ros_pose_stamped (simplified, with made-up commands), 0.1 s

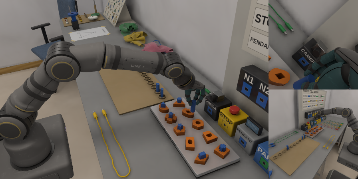R 649 -85 111, -1 1 -100, 100 5 -1, 10, tips 13 28 105, 21 49 106, 6 51 106. Base. Camera 248 -642 635, 25 79 -56, 93 -35 -7
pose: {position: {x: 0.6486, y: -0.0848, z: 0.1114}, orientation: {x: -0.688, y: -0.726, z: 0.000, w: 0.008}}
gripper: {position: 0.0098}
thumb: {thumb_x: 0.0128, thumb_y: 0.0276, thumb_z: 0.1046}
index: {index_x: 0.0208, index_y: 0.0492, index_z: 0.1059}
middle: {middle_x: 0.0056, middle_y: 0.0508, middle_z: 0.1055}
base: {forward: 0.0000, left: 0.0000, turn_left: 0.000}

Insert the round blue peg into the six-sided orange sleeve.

pose: {position: {x: 0.6508, y: -0.1195, z: 0.0984}, orientation: {x: -0.704, y: -0.710, z: 0.001, w: 0.006}}
gripper: {position: 0.0000}
thumb: {thumb_x: 0.0137, thumb_y: 0.0385, thumb_z: 0.1011}
index: {index_x: 0.0193, index_y: 0.0433, index_z: 0.1037}
middle: {middle_x: 0.0053, middle_y: 0.0465, middle_z: 0.1040}
base: {forward: 0.0000, left: -0.0001, turn_left: 0.000}
